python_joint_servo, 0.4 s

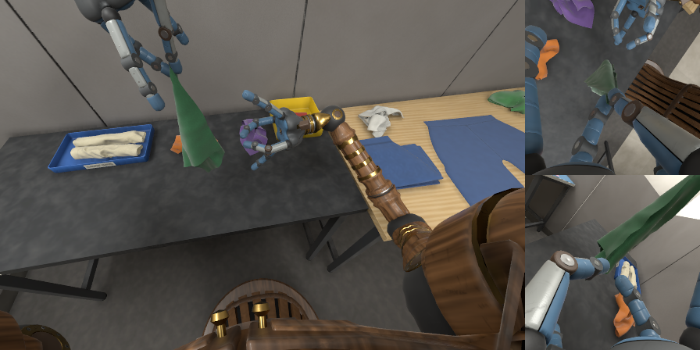R joints 63 39 -73 115 121 -71 32, 551 -42 219, -13 99 -3, 99 13 0, 18, tips 0 -19 177, 144 0 159, 0 18 176, -144 0 159. L joints 45 101 -55 108 -61 99 -25, 558 97 443, 0 -33 -94, -17 -93 33, 0, tips 0 4 181, 115 0 177, 2 -11 183, -115 0 177. Torso joints 264. Base. Head -10 54. Camera 108 -13 648, 58 -10 -81, -17 -99 0
right.servo_j([1.107, 0.687, -1.273, 2.001, 2.110, -1.243, 0.555])
right.gripper.move(0.018)
right.move_thumb(0.000, -0.019, 0.177)
right.move_index(0.144, 0.000, 0.159)
right.move_middle(0.000, 0.018, 0.176)
right.move_ring(-0.144, 0.000, 0.159)
left.servo_j([0.778, 1.765, -0.960, 1.888, -1.058, 1.735, -0.432])
left.gripper.move(0.000)
left.move_thumb(0.000, 0.004, 0.181)
left.move_index(0.115, 0.000, 0.177)
left.move_middle(0.002, -0.011, 0.183)
left.move_ring(-0.115, 0.000, 0.177)
torso.move(0.264)
base.move(0.000, 0.000, 0.000)
head.move(-0.172, 0.942)

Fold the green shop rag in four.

right.servo_j([1.016, 0.689, -1.284, 1.991, 2.085, -1.198, 0.552])
right.move_thumb(0.000, -0.022, 0.179)
right.move_index(0.146, 0.000, 0.158)
right.move_middle(0.000, 0.021, 0.179)
right.move_ring(-0.146, 0.000, 0.158)
left.servo_j([0.779, 1.765, -0.958, 1.889, -1.056, 1.735, -0.431])
left.move_thumb(0.000, -0.013, 0.171)
left.move_middle(0.000, 0.015, 0.167)
